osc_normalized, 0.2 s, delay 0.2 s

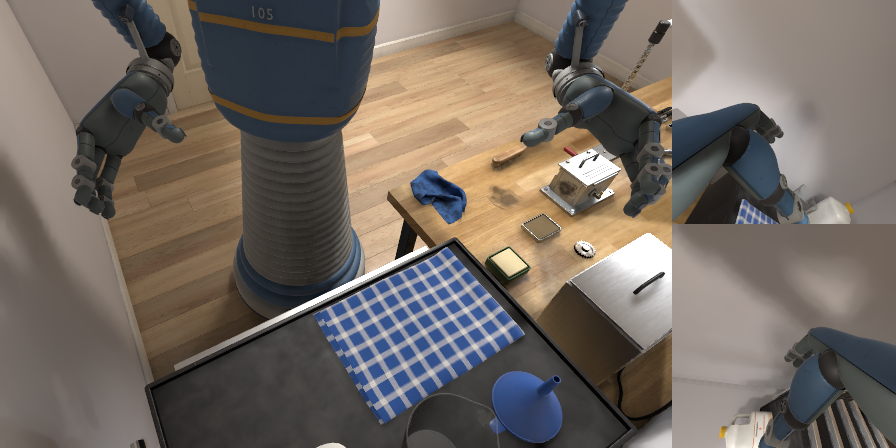R 620 -52 386, 69 72 -3, 65 -64 -40, 154, tips 26 -17 196, 37 167 199, 7 168 200, -22 168 194. L 441 683 436, 90 -43 -12, -43 -90 -1, 154, tips 26 17 196, 37 -167 199, 7 -168 200, -22 -169 194. Camera 1052 416 878, -63 -15 -76, -27 96 3

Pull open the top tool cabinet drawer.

[-0.001, 0.001, -0.073, 0.000, 0.000, 0.000, -1.00, 0.000, 0.000, 0.000, 0.000, 0.000, 0.000, 0.000, 0.000, 0.000, 0.000, 0.000, 0.000, -0.003, -0.001, -0.078, 0.000, 0.000, 0.000, -1.00, 0.000, 0.000, 0.000, 0.000, 0.000, 0.000, 0.000, 0.000, 0.000, 0.000, 0.000, 0.000]
